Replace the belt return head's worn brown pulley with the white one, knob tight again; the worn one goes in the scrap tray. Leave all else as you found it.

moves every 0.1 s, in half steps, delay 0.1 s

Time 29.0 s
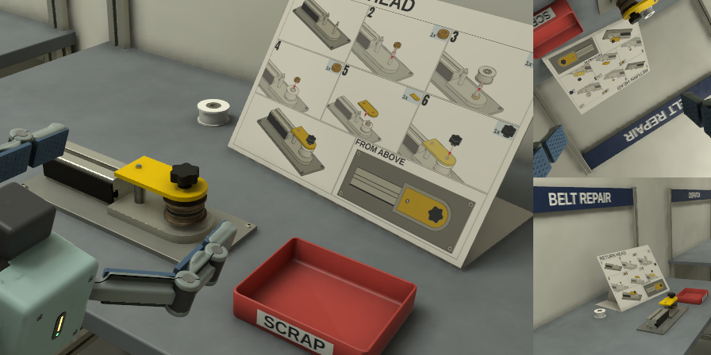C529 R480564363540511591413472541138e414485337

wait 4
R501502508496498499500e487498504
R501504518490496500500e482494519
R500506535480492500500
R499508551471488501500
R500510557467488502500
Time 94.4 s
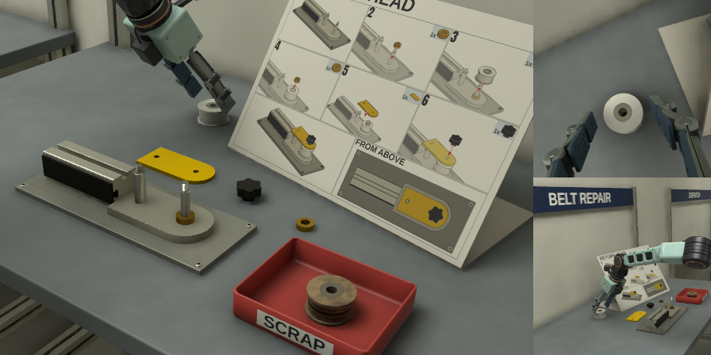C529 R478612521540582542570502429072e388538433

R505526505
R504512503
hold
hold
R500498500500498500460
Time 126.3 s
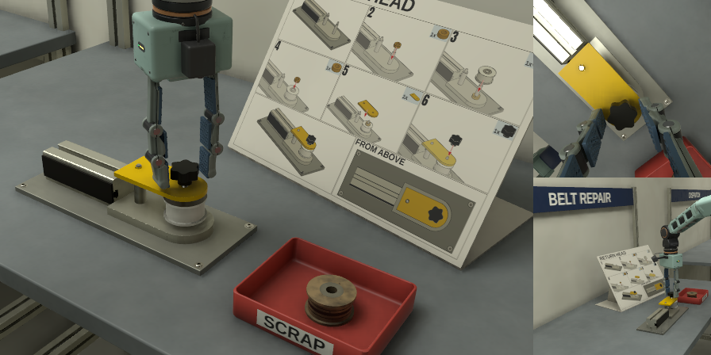C529 R478599438500600501581499558048e407497398

R500500502500396500500e496500501
R498500502500418500500
R500500500500460500500e498500500
hold
hold
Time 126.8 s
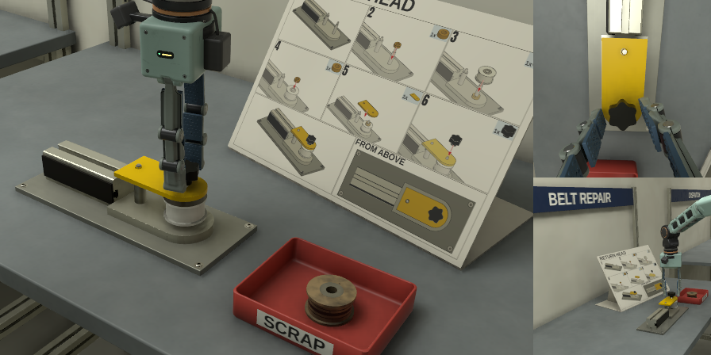C529 R478599438500600501527499596048e407496397

R500500500500500500460
R500500500500500500460
R500500500500500500460
R500500500500502500460
hold
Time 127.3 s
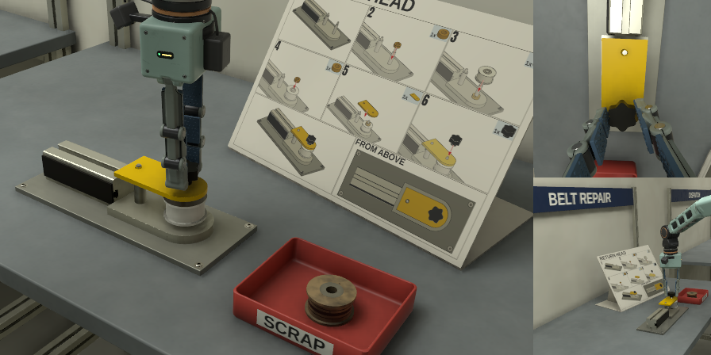C529 R478599438500600501527499596035e406497398

hold
R500500500500524500500
R500500500500568500500
R500498500500600500500
R500498500500608500500
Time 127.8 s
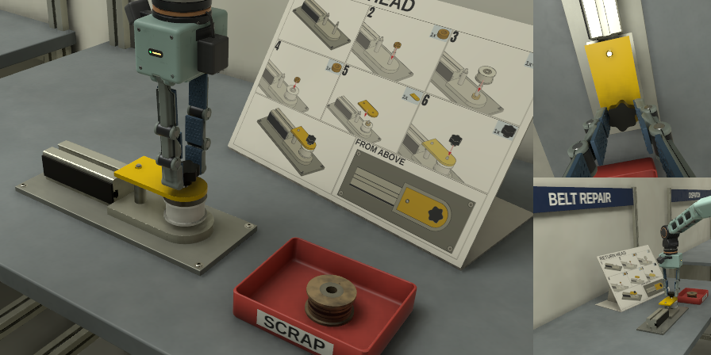C529 R478599438500600501558499582034e405498400

R498498500500610500500
R498498500500610500500
R498498500500610500500
R498498500500610500500
R498498500500610500500
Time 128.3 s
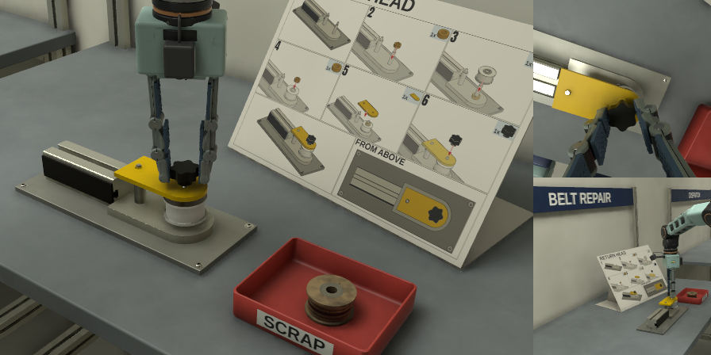C529 R478599438500600501600500491034e398506410

R496496499500610500500
R496496499500610500500
R496496499500610500500
R496496501500610500500
R496496501500610500500
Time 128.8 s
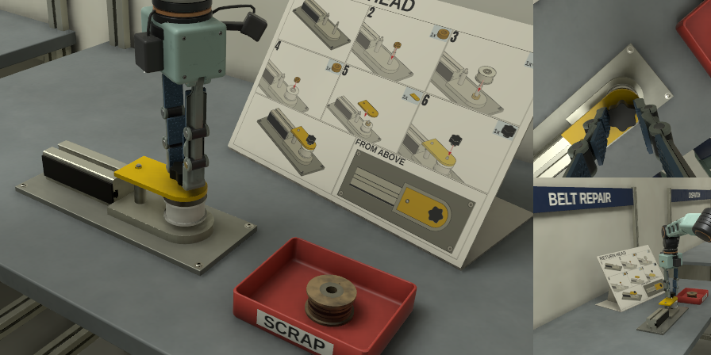C529 R478599438500600501543501410034e393516420

R496496501500610500500
R496496501500610500500e491544529
R496496501502610500500
R495496503502610500500e496544526
R495496503502610500500
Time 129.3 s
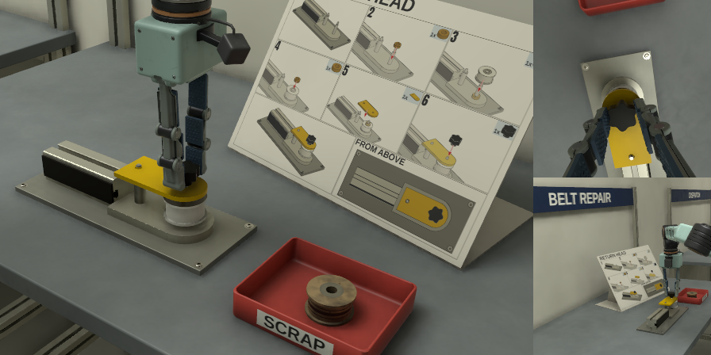C529 R479599438500600501444501417034e391527428

R495496503502608500500
R495496503502610500500
R495496503502610500500e501510504
R497498504502610500500e500496498
R497498504502610500500e498496498
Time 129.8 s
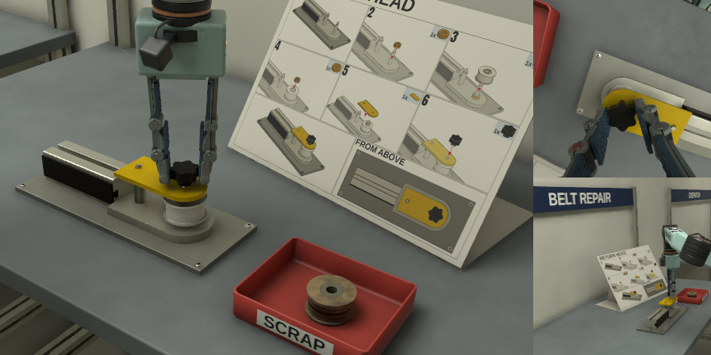C529 R478599437500600500400500506034e391536433

R498498502502610500500e498498500
R498498502502612500500e498496498
R498498502502610500500
R498498502502610500500
R498498502502584500500
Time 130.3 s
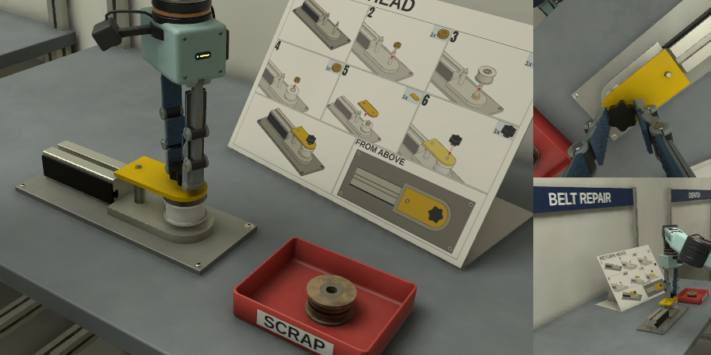C529 R478600437500600501455499589034e391537433

R498498502502540500500
hold
hold
R500498500502500500514
hold
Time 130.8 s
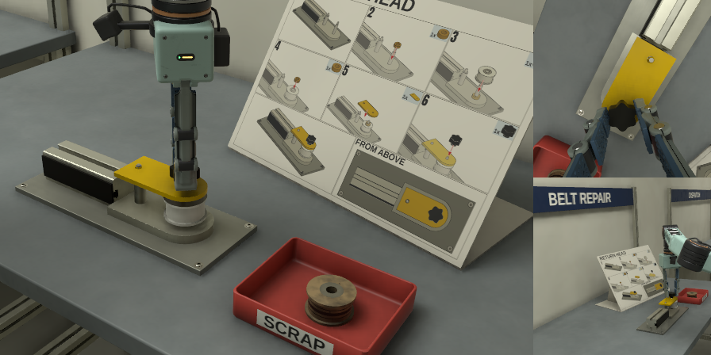C529 R478600437500600501482499598034e392540434

hold
R500502500
R500502500500492500500
R500500500500454498500e497490495
R500500498500412498500
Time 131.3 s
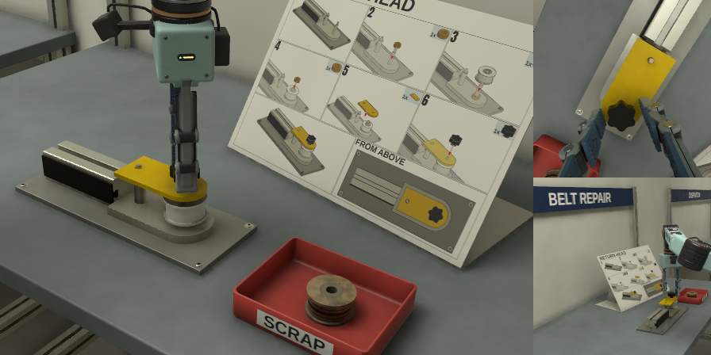C529 R478599438500600502476498597048e392540434

R500500498498392500500
R500500498498390500500e499462482
R500500500500390500500
R500500500500390500500e500462480
R500500500500390498500
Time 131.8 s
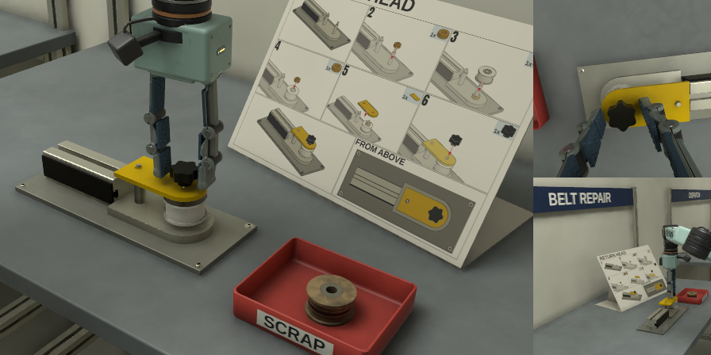C529 R478600438499600501405499531048e392530430

R500500500500390498500
R500498500500392500500e504460474
R500500500498392500500
R500500500498390500500
R500500498500392500500
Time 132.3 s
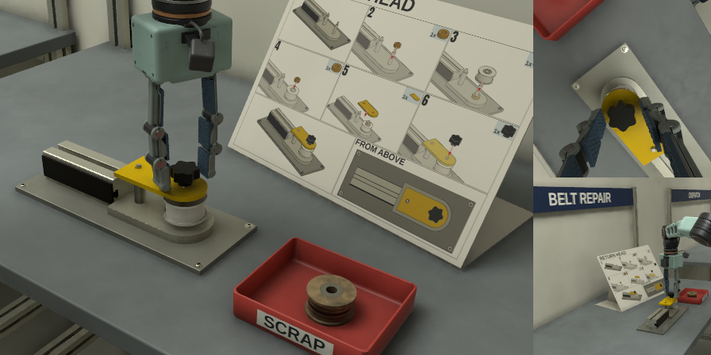C529 R478600438500600501425500434048e393519423

R502500498500390500500
R500500500500390500500
R500498500500392500500
R500500500500390500500
R500500500500390500500
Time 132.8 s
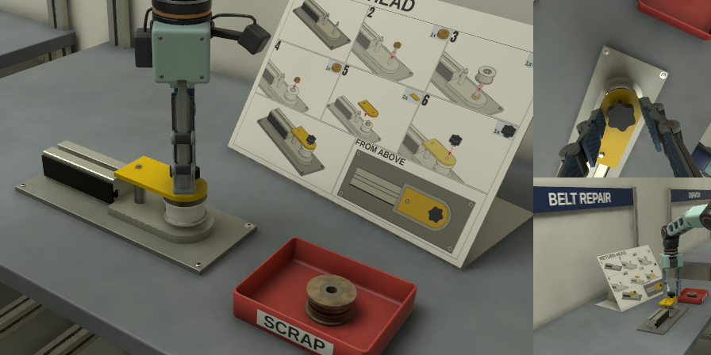C529 R478599438500600501518501402048e397508413

R500500500500392500500
R500500500500392500500
R500500500500390500500
R500498500500390500500
R500498500500390500500
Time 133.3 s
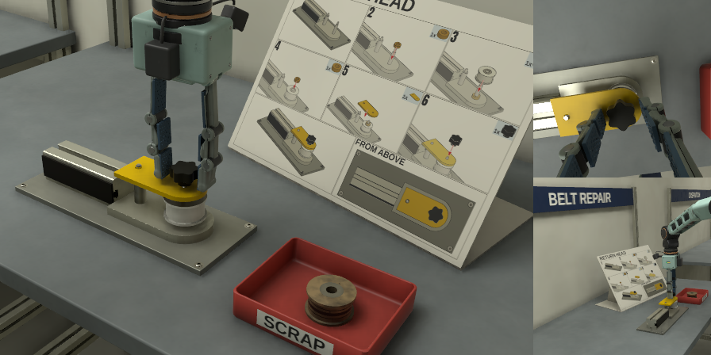C529 R478599438500600501594501466048e403499403

R500500500500392500500e514488478
R500500500500390500500e506494487
R498498502500390500500e501498494
R500498502500392500500e496500499
R500500500500390500500e496500501
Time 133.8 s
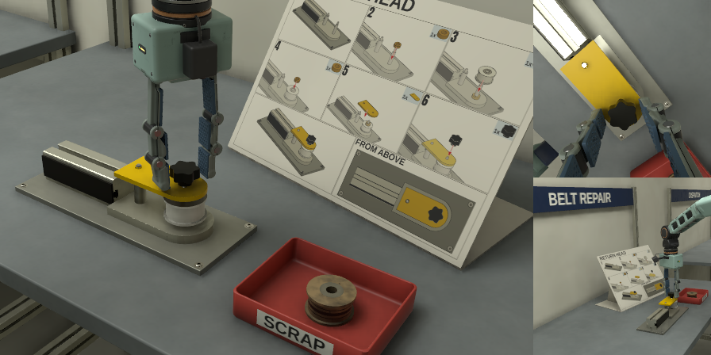C529 R478599438500600501578499563048e407496398

R500500500500398500500
R500500500500436500500e503496494
R500498500
hold
R500500500500500500460
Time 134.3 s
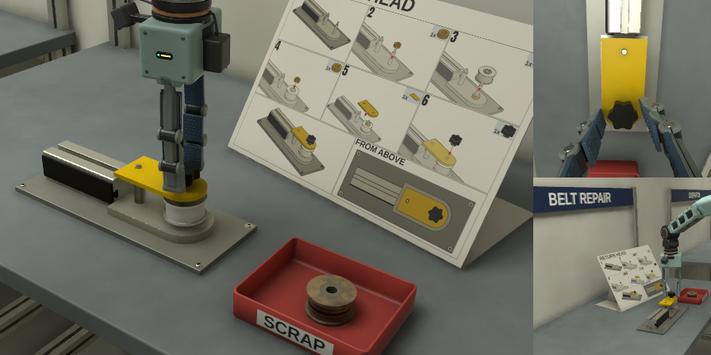C529 R478599438500600501529499596048e407496397

R500500500500500500460
R500500500500500500460
R498500500500500500464
hold
hold
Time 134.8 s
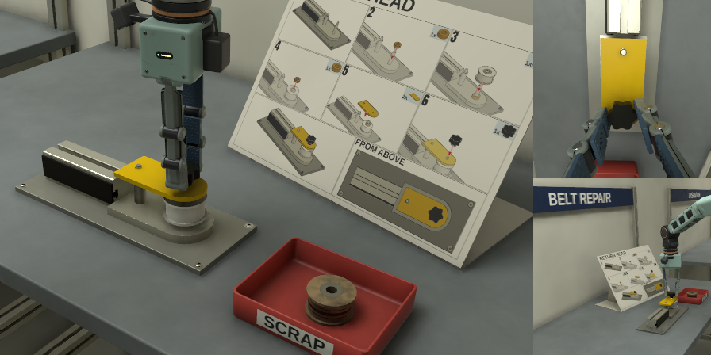C529 R478599438500600501529499596034e407496397

R498500500500508500500
R498500498500546500500
R498500500500588500500
R498500500500606500500
R498500500500610500500
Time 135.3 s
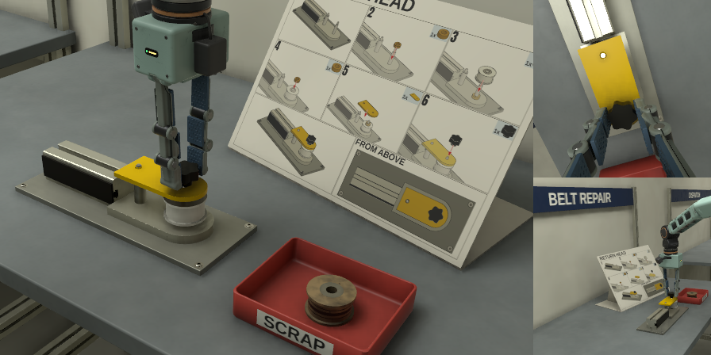C529 R478599438500600501566499575034e405498400

R498500500500612500500
R498498500500614500500
R498498500500610500500
R496498499500610500500
R496498499500612500500
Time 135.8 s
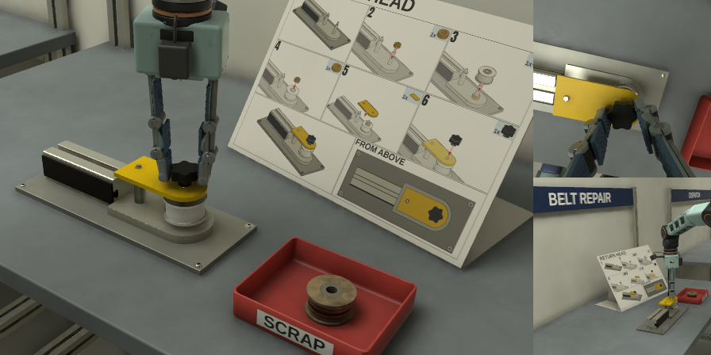C529 R478599438500600501598500481034e398506410

R496498499500612500500
R496498499500612500500
R496498499500610500500
R496498499500610500500
R496498501500612500500
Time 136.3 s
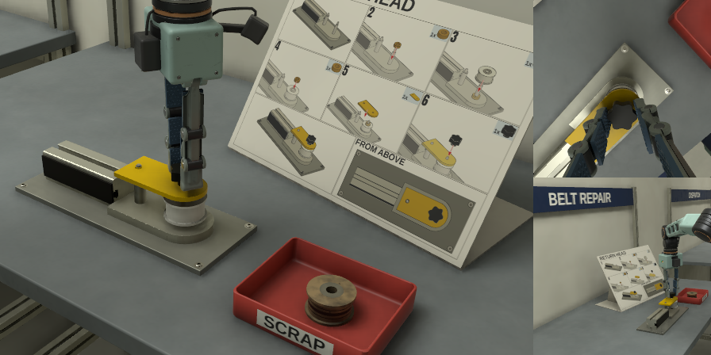C529 R478599438500600501533501406034e393516420

R496498501500612500500
R496498501500610500500
R496498501502612500500e493546529
R496498501502612500500
R496498501502610500500
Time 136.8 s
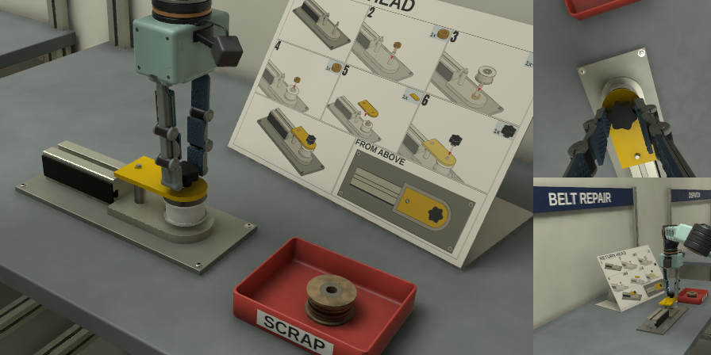C529 R478600438500600501435501424034e391528428

R496498501502610500500e499542520
R496498501502610500500e498526512
R496498501502610500500e499510504
R496498501502610500500e498498500
R498500502502610500500e498500500
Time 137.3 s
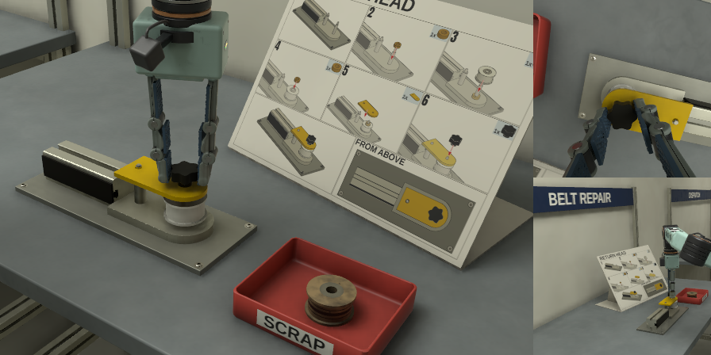C529 R478600437500600501401500517034e391536432

R498500502502612500500e498496498
R498500502500610500500e498500500
R498500500502610500500
R498500500502604500500
R498500500500564500500
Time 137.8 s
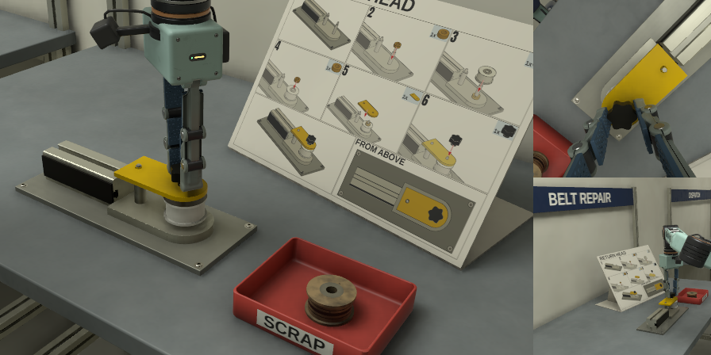C529 R478600437500600501464499593034e391537433

R498500500500524500500
hold
hold
R498500500502500500514
hold
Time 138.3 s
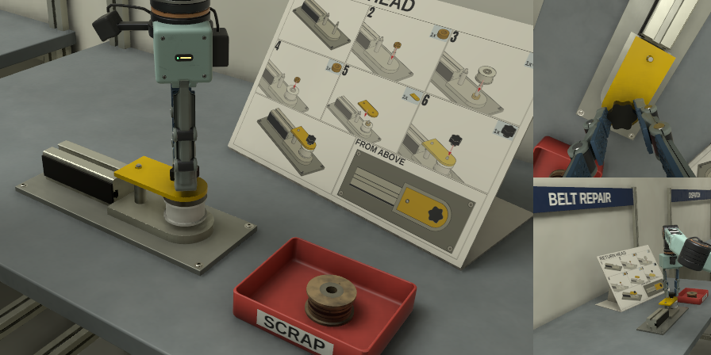C529 R478600437500600501483499599035e391540434

R500500500500498500500
hold
R500500500500492500500
R500500500500454500500e501486494
R500500498500414500500
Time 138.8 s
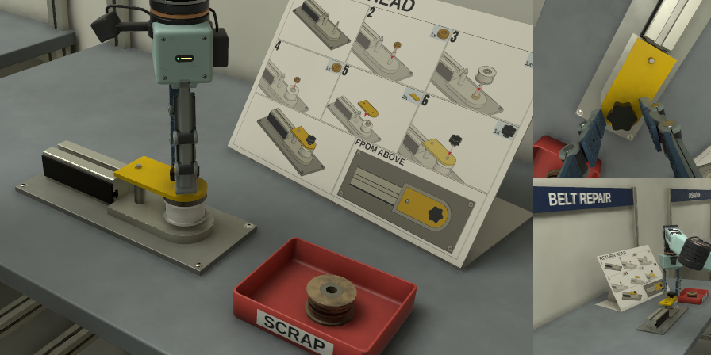C529 R478600437500600501477499597048e391539434

R500500500500394500500e499466484
R500498500500390500500
R500500500498388500500
R500500498500390498500e500462478
R500500500500390498500
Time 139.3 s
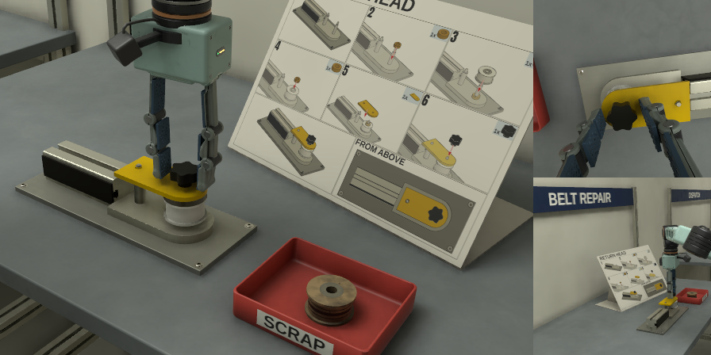C529 R478600437500600501406499533048e391529429

R500500500500390500500
R502500500500390500500
R502500498500390498500e507460473
R500500498498390498500
R500500500498390500500
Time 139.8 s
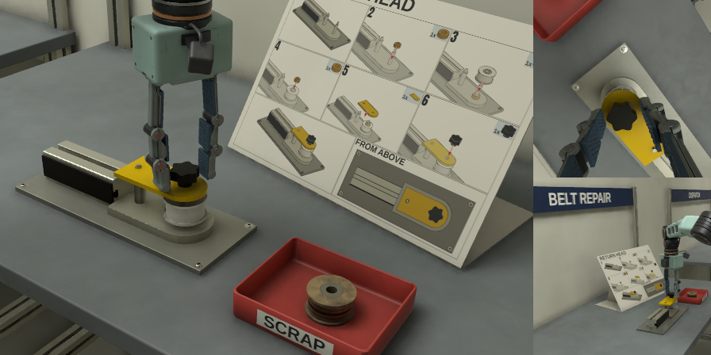C529 R478600437500600501424501435048e393518422

R500500500500390500500
R500498500500388500500
R500498498500390500500
R502500500500390500500
R500500500500390500500
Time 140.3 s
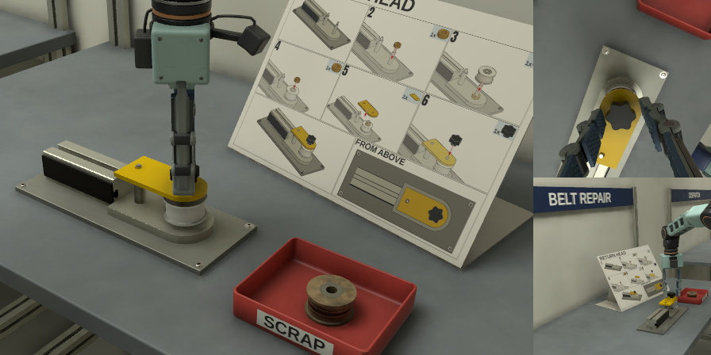C529 R478600437500600501518501402048e397507412

R498500500500390500500
R500500498500390500500
R500500500500390500500
R500500502500392500500
R500500500500392498500
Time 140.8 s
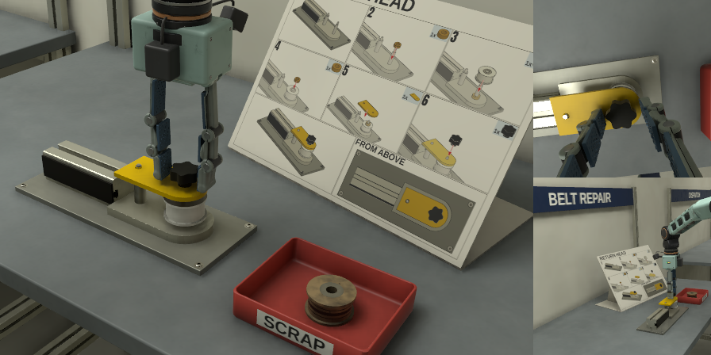C529 R478600438500600501594501466048e404499402

R500498500500390500500e511488482
R500498500500390500500e503498496
R500500502500390500500e498502502
R498500502500390500500e498500498
R498498500500388500500e501498496
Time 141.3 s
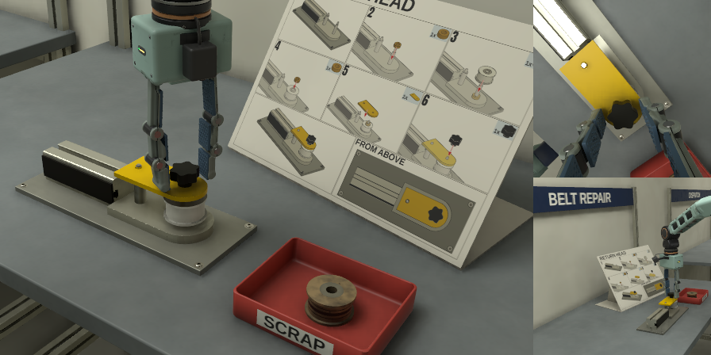C529 R478599438500600502577499563048e406497398

R500498500500398500500
R500500500500436500500e503498496
hold
hold
R500500500500500500460
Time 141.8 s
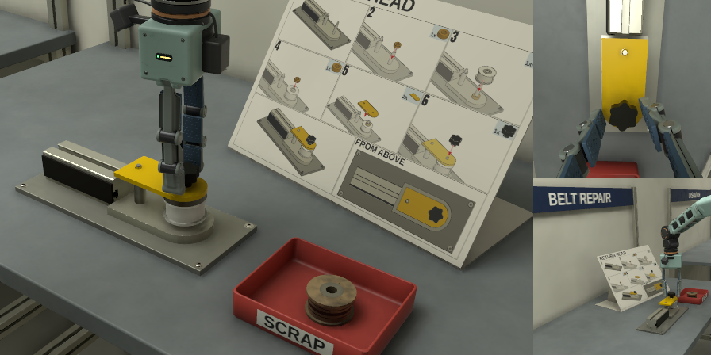C529 R478599438500600501528499596048e407496397

R500500500500500500460
R500500500500500500460
R500500500500500500463
hold
hold
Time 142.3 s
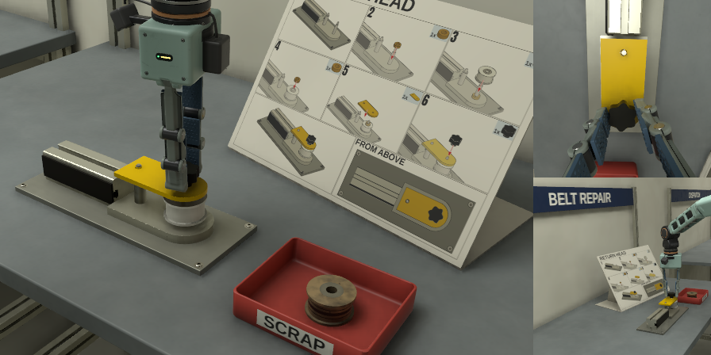C529 R478599438500600502528498596034e407496397

R500500498500508500500
R498500498500546500500
R498500498500588500500
R498498498500606500500
R498498498500612500500
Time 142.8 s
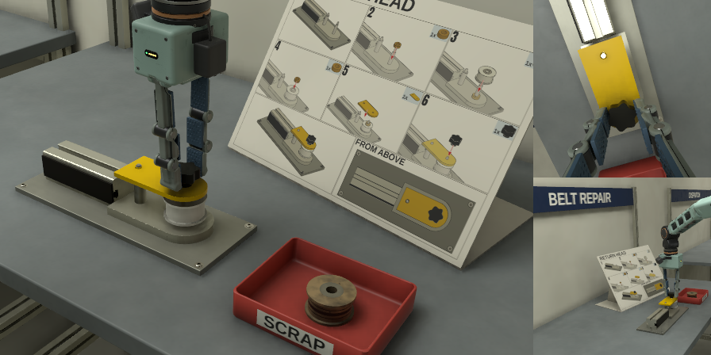C529 R478599438500600502566499575034e404498400

R498498498500612500500
R498498498500612500500
R496498497500612500500
R496498497500614500500
R496498497500614500500
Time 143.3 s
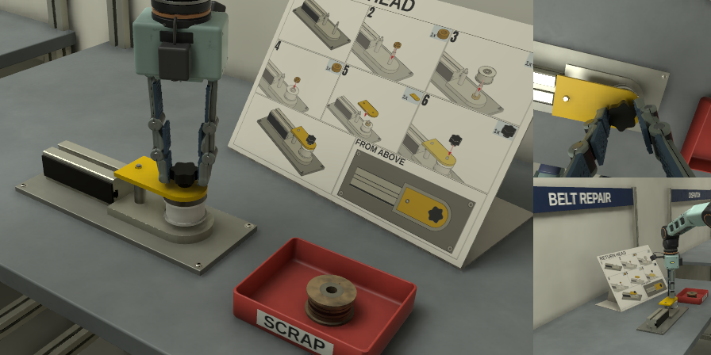C529 R478599438500600502598500481034e398506411

R496496497500612500500
R494496497500612502500
R494496499500610502500
R494496499500612500500
R494496499502612500500
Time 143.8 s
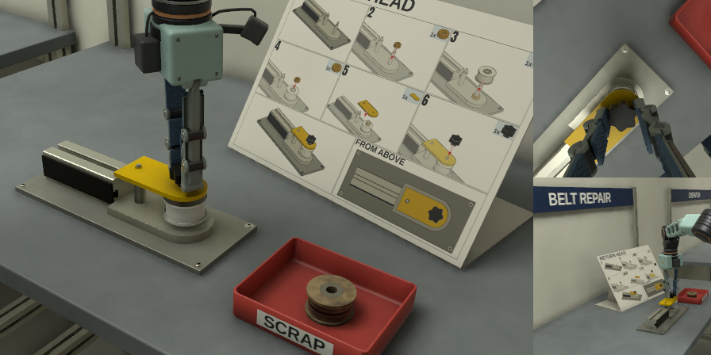C529 R478600438501600501534501406034e393517420

R494496499502612502500
R494496501502612502500e493544529
R494496501502610500500
R494496501502610500500
R494496501502612500500e496542522
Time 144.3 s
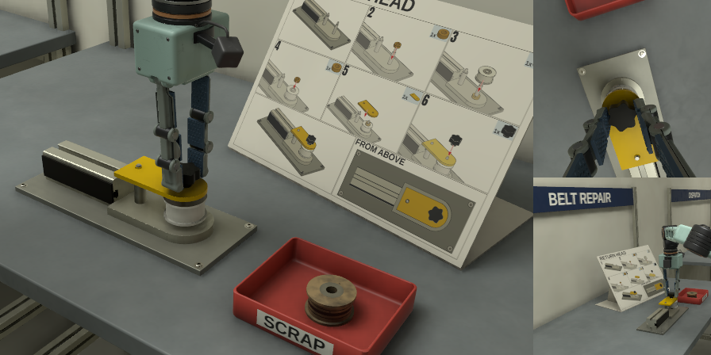C529 R479600437500600500436500423034e391528428

R494496501502612500500
R494498501502610500500e498520510
R496498501502612500500e497508504
R496498501502612500500e496500499
R496498501502610500500e496500499
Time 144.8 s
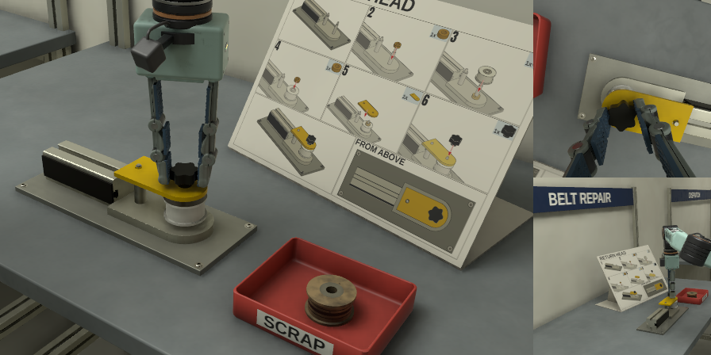C529 R478600437500600501401499517034e392536433

R496498501502612500500e496498499
R498498502500612500500e496500499
R498500500500610500500
R498500500502604500500
R498500500500566500500
